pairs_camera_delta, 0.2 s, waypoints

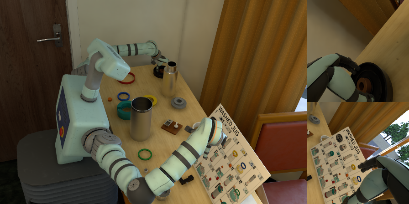R 222 174 1246, -8 75 66, 69 -44 58, 81, tips 13 -10 103, 18 89 104, 3 90 105. L 62 -205 2114, -8 69 72, -95 17 -27, 58, tips 12 -4 104, 18 -75 105, 3 -74 105. Base. Camera 1290, 7 -74 -67

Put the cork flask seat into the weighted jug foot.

R: position x=+0 y=+0 z=+0 thumb thumb_x=+0 thumb_y=+0 thumb_z=+0 index index_x=+0 index_y=+0 index_z=+0 middle middle_x=+0 middle_y=+0 middle_z=+0 | L: position x=+8 y=-7 z=-3 grip=-1 thumb thumb_x=+0 thumb_y=-1 thumb_z=+0 index index_x=+0 index_y=+0 index_z=+0 middle middle_x=+0 middle_y=+0 middle_z=+0 | base forward=+0 left=+0 turn_left=+0.0
